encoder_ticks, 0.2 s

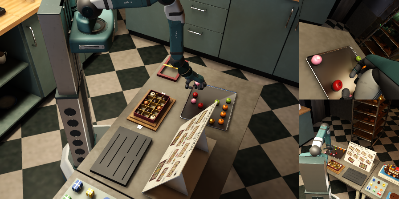R joints 8 71 104 -31 -1, 573 -58 63, 0 -1 -100, 99 -13 0, 18, tips 17 24 107, 17 70 108, 6 43 74. Torso joints 860. Base. Camera 228 -1265 1231, 6 70 -71, 100 -6 2
2141,2851,3231,1692,2039,18,17,24,107,17,70,108,6,43,74,860,0,0,2048

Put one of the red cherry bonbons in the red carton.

2134,2880,3202,1688,2047,19,17,24,107,16,70,108,6,43,74,860,0,0,2048
